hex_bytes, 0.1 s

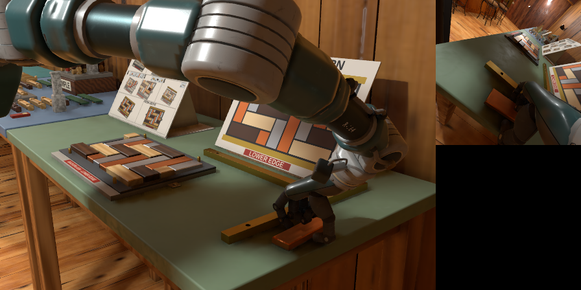R 142 381 703, -2 100 2, -67 -3 74, 27, tips 16 17 107, 16 76 108, 6 43 74, -10 40 66, -21 39 60. Base. Camera 1232, 0 29 96, 100 2 0

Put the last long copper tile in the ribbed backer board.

800800800800800800CCD8008138008067EF800800800800800800800800800800800800800
